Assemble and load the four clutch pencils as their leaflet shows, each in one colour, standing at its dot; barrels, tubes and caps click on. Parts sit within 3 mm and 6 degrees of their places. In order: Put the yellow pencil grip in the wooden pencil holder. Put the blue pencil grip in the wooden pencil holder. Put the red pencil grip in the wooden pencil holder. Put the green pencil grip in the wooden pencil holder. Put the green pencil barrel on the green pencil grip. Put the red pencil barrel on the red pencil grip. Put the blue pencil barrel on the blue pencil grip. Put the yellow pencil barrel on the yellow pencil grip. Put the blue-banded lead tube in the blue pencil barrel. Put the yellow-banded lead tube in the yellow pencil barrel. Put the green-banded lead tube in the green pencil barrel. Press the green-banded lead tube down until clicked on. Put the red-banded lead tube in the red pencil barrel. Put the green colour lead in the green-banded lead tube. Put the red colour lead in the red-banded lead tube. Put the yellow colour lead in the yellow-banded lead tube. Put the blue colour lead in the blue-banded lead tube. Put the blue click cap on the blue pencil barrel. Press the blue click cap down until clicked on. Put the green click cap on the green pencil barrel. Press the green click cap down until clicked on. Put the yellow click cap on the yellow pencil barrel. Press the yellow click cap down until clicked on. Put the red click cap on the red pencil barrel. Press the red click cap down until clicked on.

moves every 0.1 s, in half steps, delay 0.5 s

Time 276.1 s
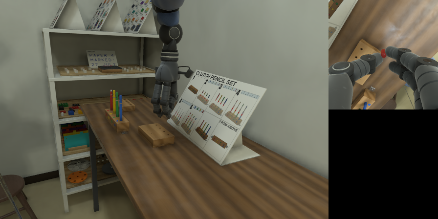C519 R502564436500600497451497413007t500488677i515513679m485522678e515443339

R424478582500506500500e483486595
R424482582500506500500e480490593
R422484584500506500500e477494593
R424488582500506500500e474496593
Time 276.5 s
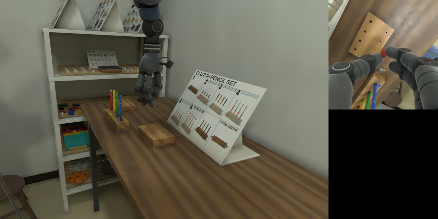C519 R487559453500600496447497415007t500488677i515513679m485522678e512436360

R424490582500506500500e473502595
R424492582500506503500e469504594
R424494582500506503500e464504593
R425494580500506500500
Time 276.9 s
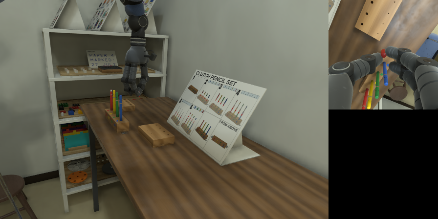C519 R471555470500600495443496418007t500488677i515513679m485522678e507433381

R429494576500506500500
R438496565500506500500
R451496553
R461498540503502500500
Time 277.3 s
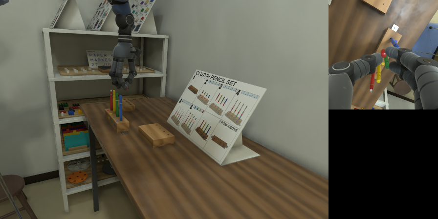C519 R456554487499600495439495421007t500488677i515513679m485522678e499432401

R469504531502502501500e482508534
R477512525500502500500
R486512514
R493508505
